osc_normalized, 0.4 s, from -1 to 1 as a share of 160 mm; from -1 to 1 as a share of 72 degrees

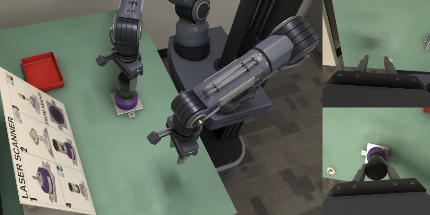R 421 73 122, 0 0 -100, 29 -96 0, 57. L 365 384 145, 0 0 -100, 0 -100 0, 46. Base. Camera 640 760 1014, -27 -51 -82, -93 35 9

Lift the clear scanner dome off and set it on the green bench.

[0.002, 0.001, 0.131, -0.003, -0.006, -0.024, 0.15, 0.000, 0.000, 0.000, 0.000, 0.000, 0.000, 0.16, 0.000, 0.000, 0.000]
